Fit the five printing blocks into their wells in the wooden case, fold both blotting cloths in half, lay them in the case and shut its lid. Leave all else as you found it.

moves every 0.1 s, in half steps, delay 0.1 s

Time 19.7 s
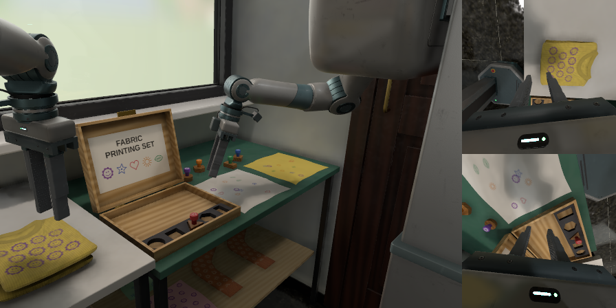C519 R488603495472596494517499401043e590544519 L423581386500600500413500549040e430486305

R536502645500516496500
R536502645500516496500
R538502644501514497500
R539500646501514497505
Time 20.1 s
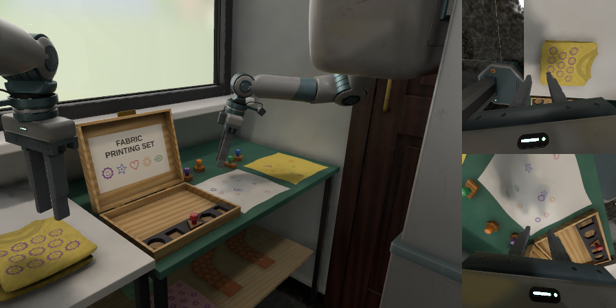C519 R494604521475597497507498400047e597537527 L423581386500600500413500549040e430486305

R538500644501514497500
R539500646502516495500e508462531
R536502645502516495500e499462530
R536500645502516495504
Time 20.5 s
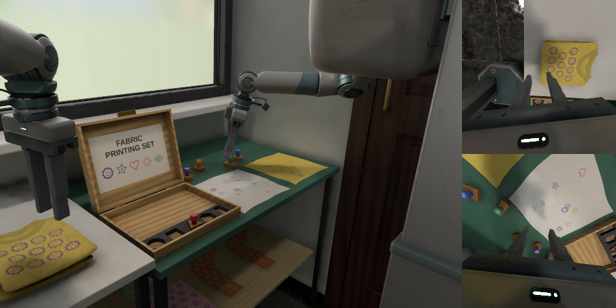C519 R500605543476597499499498400052e600531532 L423581386500600500413500549040e430486305

R537502642500516496500
R538502644500516496500
R538502644500516496500
R537506640500514496504
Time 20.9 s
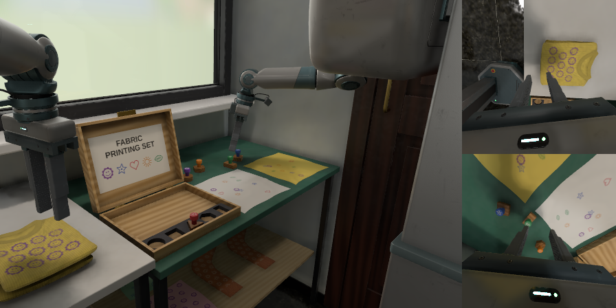C519 R505605566479598500491498400056e598526535 L423581386500600500413500549040e430486305

R534514633502516495500
R528526607503514497500
R520536574503510497500
R513534540
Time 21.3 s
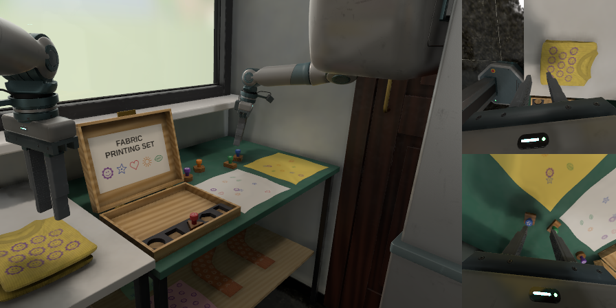C519 R510608586481598502483499402060e590523536 L423581386500600500413500549040e430486305

R506524517
R504510505502502499500
R503502501
hold
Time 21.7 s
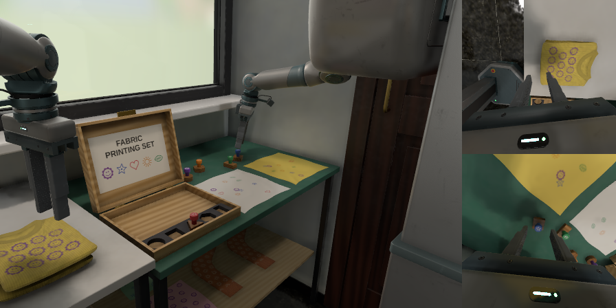C519 R511612590482598503481499402060e587523536 L423581386500600500413500549040e430486305

hold
R502510499500500500493
R499522498502500499482
R497536499
R497544499502500499494
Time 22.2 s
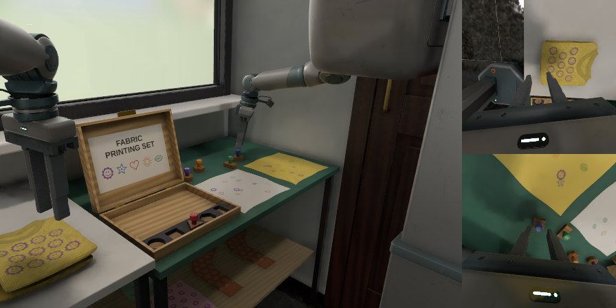C519 R511614590482598503481500402042e586524535 L423581386500600500413500549040e430486305

R497542499
R497534499
R500522500
hold
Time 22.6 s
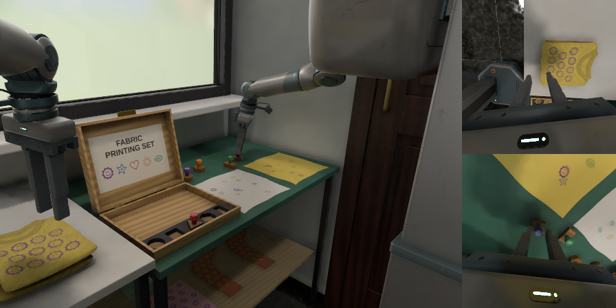C519 R510621590483598504481500402036e581526533 L423581386500600500413500549040e430486305

hold
R502498499
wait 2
R502498499500500500478
hold
